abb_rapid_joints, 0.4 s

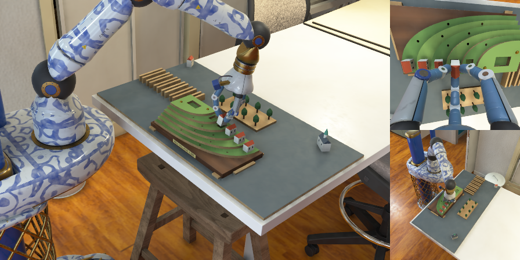R joints 36 36 2 84 1 74 -96, 445 -263 94, -18 16 -97, 49 87 5, 17, tips 0 -16 147, 15 9 147, -13 8 146. Torso joints 583. Base. Camera -448 -1133 864, 55 62 -55, 76 -65 4
MoveAbsJ [36.2,35.7,1.6,83.7,0.7,74.4,-96.0], vmax, fine, tool0;
g_MoveTo 16.8;
Set_thumb [0.0,-16.2,147.1];
Set_index [14.8,9.3,147.4];
Set_middle [-13.4,7.9,146.0];
Set_torso [582.7];
Set_base [0.0,0.0,0.0];

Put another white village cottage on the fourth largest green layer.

MoveAbsJ [36.3,35.8,1.6,84.2,0.8,73.2,-96.1], vmax, fine, tool0;
g_MoveTo 1.9;
Set_thumb [0.0,-10.8,144.8];
Set_index [7.7,1.7,143.4];
Set_middle [-9.8,5.8,144.1];
